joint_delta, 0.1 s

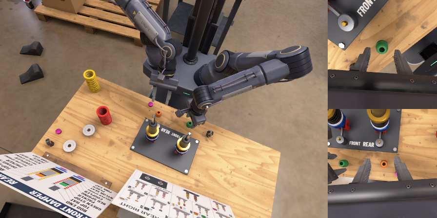R joints 2 20 55 119 -59 58 72, 386 -23 157, 46 8 -88, 17 -99 0, 48. L joints 22 29 49 118 -46 61 5, 369 134 51, 0 0 -100, -76 -65 1, 48. Torso joints 375. Base. Camera 799 99 916, -45 -11 -89, -39 92 8

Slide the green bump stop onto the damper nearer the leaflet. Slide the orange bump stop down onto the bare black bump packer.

R484555461538455475553500 L501498502499503502498500 T498 B500500500
